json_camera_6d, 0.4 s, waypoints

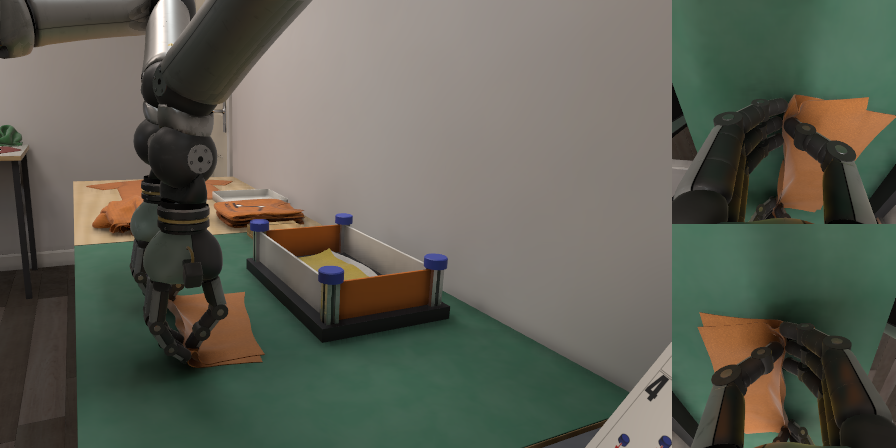R -190 148 661, -6 97 23, -89 5 -44, 1, tips 0 -10 144, 23 4 146, 0 9 147, -23 4 146. L -270 106 825, -5 97 22, 90 -5 44, 0, tips 0 9 144, 23 -6 145, 0 -9 147, -23 -6 146. Base. Camera 330, 4 -97 -23
{"right": {"position": [-0.190, 0.148, 0.661], "rotation": [0.443, 0.228, -0.867, -0.894, 0.050, -0.444], "gripper": 0.001, "thumb": [0.000, -0.010, 0.144], "index": [0.023, 0.004, 0.146], "middle": [0.000, 0.009, 0.147], "ring": [-0.023, 0.004, 0.146]}, "left": {"position": [-0.270, 0.106, 0.825], "rotation": [-0.443, -0.219, 0.870, 0.895, -0.051, 0.443], "gripper": 0.000, "thumb": [0.000, 0.009, 0.144], "index": [0.023, -0.006, 0.145], "middle": [0.000, -0.009, 0.147], "ring": [-0.023, -0.006, 0.146]}, "base": [0.000, 0.000, 0.000]}

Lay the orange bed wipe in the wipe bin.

{"right": {"position": [-0.191, 0.148, 0.661], "rotation": [0.443, 0.228, -0.867, -0.894, 0.050, -0.444], "gripper": 0.001, "thumb": [0.000, -0.005, 0.142], "index": [0.023, 0.004, 0.146], "middle": [0.000, 0.003, 0.145], "ring": [-0.023, 0.004, 0.145]}, "left": {"position": [-0.274, 0.107, 0.824], "rotation": [-0.443, -0.219, 0.869, 0.895, -0.051, 0.443], "gripper": 0.031, "thumb": [0.000, 0.025, 0.145], "index": [0.023, -0.024, 0.147], "middle": [0.000, -0.024, 0.146], "ring": [-0.023, -0.024, 0.147]}, "base": [0.000, -0.001, 0.000]}
